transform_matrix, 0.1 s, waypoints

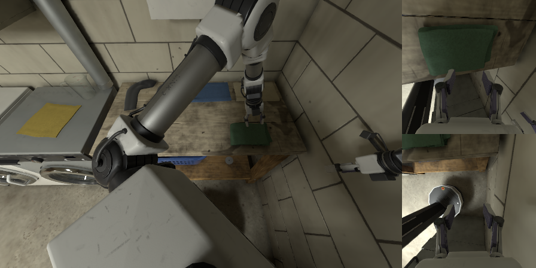R 581 -197 1045, 1 26 -97, 71 -68 -18, 60. L 604 155 991, 12 -30 -95, 67 -68 30, 58. Camera 107 47 1550, 39 38 -84, 70 -72 0
right matrix: 0.701 0.714 0.008 0.581 0.688 -0.678 0.259 -0.197 0.190 -0.176 -0.966 1.045; gripper: 0.060
left matrix: 0.735 0.668 0.115 0.604 0.667 -0.682 -0.300 0.155 -0.122 0.297 -0.947 0.991; gripper: 0.058

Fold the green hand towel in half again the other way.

right matrix: 0.701 0.713 0.010 0.581 0.687 -0.678 0.262 -0.197 0.193 -0.177 -0.965 1.045
left matrix: 0.700 0.713 -0.048 0.650 0.715 -0.698 0.046 0.105 0.000 -0.066 -0.998 0.946
